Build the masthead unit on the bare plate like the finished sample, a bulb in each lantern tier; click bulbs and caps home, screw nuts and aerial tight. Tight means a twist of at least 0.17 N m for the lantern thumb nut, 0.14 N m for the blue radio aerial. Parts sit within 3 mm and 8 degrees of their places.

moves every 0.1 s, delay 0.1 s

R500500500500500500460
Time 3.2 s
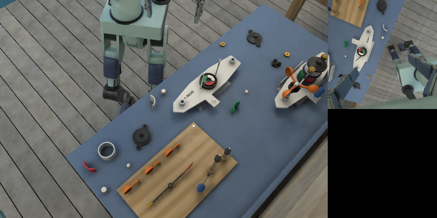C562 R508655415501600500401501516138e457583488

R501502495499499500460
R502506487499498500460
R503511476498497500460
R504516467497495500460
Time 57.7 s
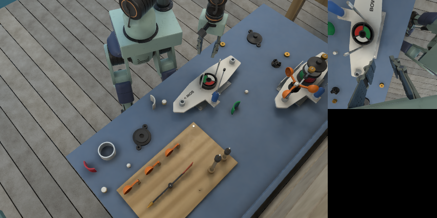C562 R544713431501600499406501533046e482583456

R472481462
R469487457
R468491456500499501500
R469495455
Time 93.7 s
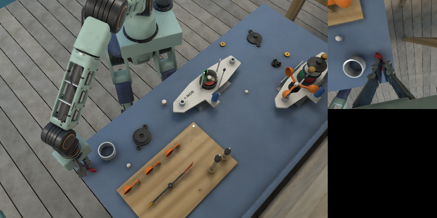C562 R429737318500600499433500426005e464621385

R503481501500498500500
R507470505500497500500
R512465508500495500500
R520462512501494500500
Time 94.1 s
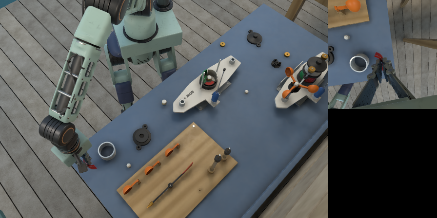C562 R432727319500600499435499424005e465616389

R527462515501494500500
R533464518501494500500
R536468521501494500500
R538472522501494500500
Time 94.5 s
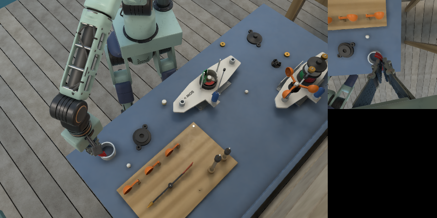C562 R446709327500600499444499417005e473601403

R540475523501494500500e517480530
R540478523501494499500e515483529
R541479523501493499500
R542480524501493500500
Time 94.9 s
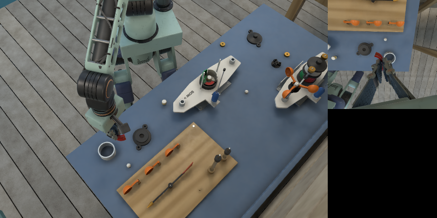C562 R464699336500600499452499412005e479593417

R543482524500494500500
R542483524500494500500
R542483525501494500500
R542484525501494500500
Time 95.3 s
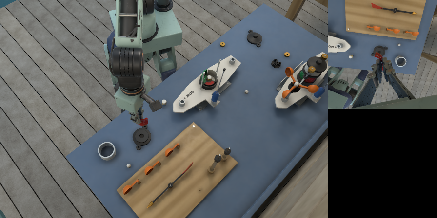C562 R483691347499600499461499408005e482588430

R543483525501494499500
R541483526501494499500
R541483527501493499500
R540483527500493500500
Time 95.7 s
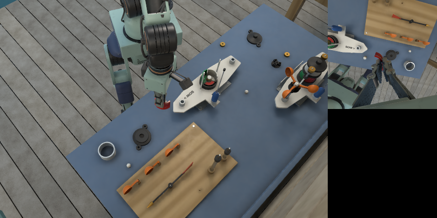C562 R502683358500600499470500405005e482585441

R539483527500494500500
R539484529501494500500
R538483530501494499500
R537483532500494499500
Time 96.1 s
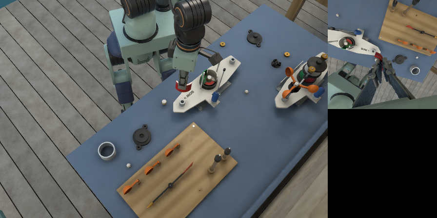C562 R518677369500600499478499402005e481584446

R535483534500494500500
R533486535501494500500
R532490537501494500500
R529503536501494500500
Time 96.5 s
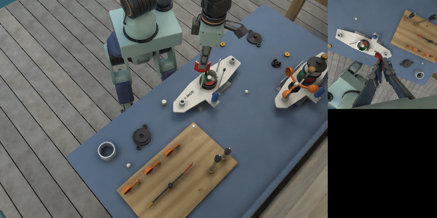C562 R535669387500600499488499401005e479583454

R526519534500493499500
R521535526501493499500
R515544518501494499500
R510550511500494499500
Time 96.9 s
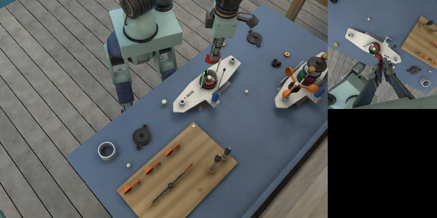C562 R544680398500600500497500400005e480583454

R506550507500494500500
R503545504500494500500
R502538501500495499500
R500528501500496499500
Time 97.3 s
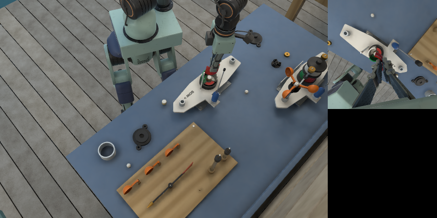C562 R547701401500600500506500400005e487584448

R500519500
R500509500
hold
hold
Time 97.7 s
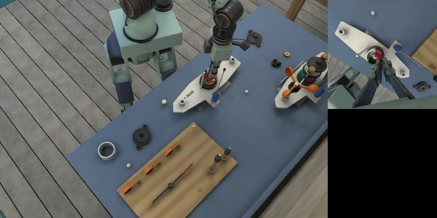C562 R547708401500600500508500400005e490585444

hold
R503504499
R505508498501502499500
R504512499
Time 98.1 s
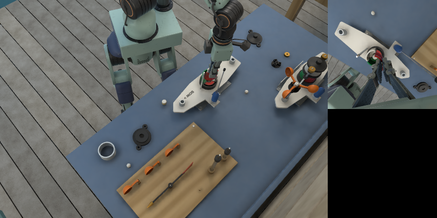C562 R548710400501600500507500400005e491586443

R501515500
R500516501
R500516500
R500512500
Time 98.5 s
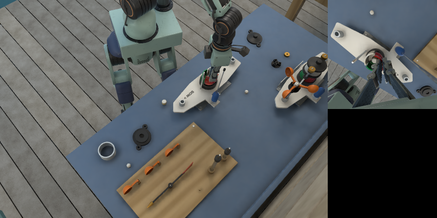C562 R548717400501600501506501400005e495587439

R500508500
R500505500
R500505500
R500506500
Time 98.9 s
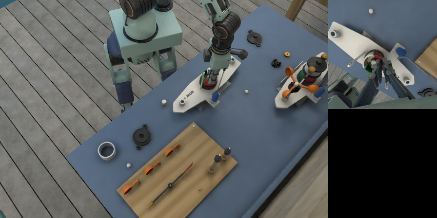C562 R548720400501600501506501400005e496588438

R500505500
R500503500
hold
hold
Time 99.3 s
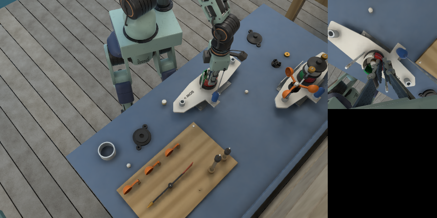C562 R548721400501600501506500400005e497588437

R501500500500500500510
R501500500500500500508
hold
R500499500
hold
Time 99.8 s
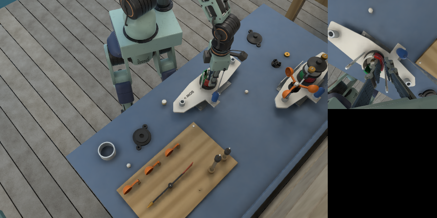C562 R548721400501600501506500400014e497588437

hold
hold
R500496500
R500492500
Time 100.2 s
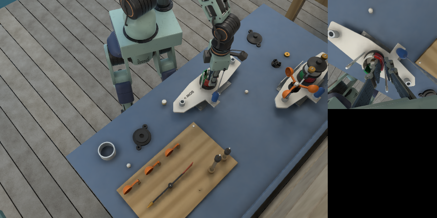C562 R548720400501600501506500400014e497588437

R499488500
R499485500
R499475500
R499466500
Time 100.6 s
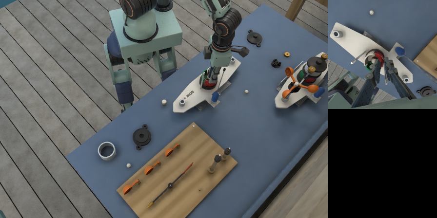C562 R548713400501600501507500400014e493586441

R496456499
R492452498
R485453497
R477460496
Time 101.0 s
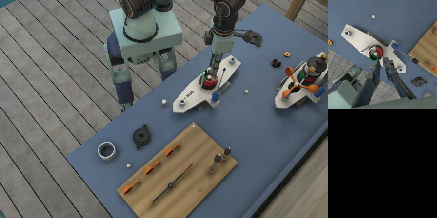C562 R545692400502600500507500400014e483584452

R466478493
R457498490501501501540
R454512485501508501540
R457518480500517500540
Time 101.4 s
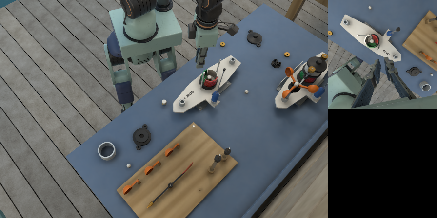C562 R527689395502600501502501400021e476583459

R460520475500525501540
R463519472500530501540
R465519469500531501540
R465520467500532501540
